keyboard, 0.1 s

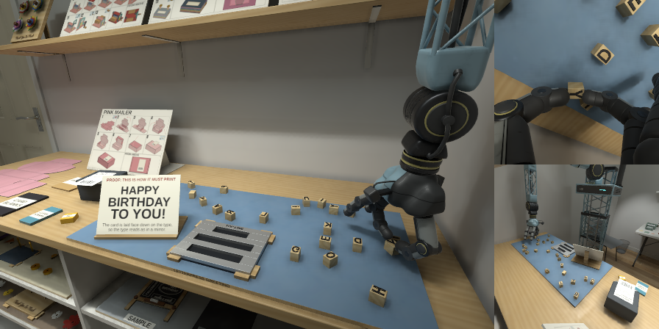R 296 333 452, -3 99 13, -24 -14 96, 17, tips 0 -22 158, 30 114 165, 0 18 160, -30 114 165. Camera 374, -1 31 95, 100 3 0

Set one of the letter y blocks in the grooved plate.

> a8 r14 w11 e1 x4
